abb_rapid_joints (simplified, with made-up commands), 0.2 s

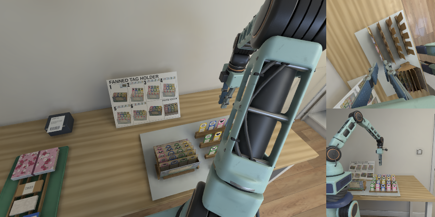R joints 41 31 7 92 -4 59 -114, 453 -307 274, -1 1 -100, -99 16 1, 20. Torso joints 444. Base. Head -15 45. Camera -2 114 783, 68 -18 -71, -26 -97 0
MoveAbsJ [41.2,30.6,7.2,91.8,-4.2,58.5,-113.8], v10, fine, tool0;
g_MoveTo 20.2;
Set_torso [444.0];
Set_base [0.0,0.0,0.0];
Set_head [-15.0,45.1];

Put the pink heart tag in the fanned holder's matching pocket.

MoveAbsJ [43.7,36.2,7.8,90.4,-6.0,53.7,-121.2], v300, fine, tool0;
Set_head [-14.9,45.1];
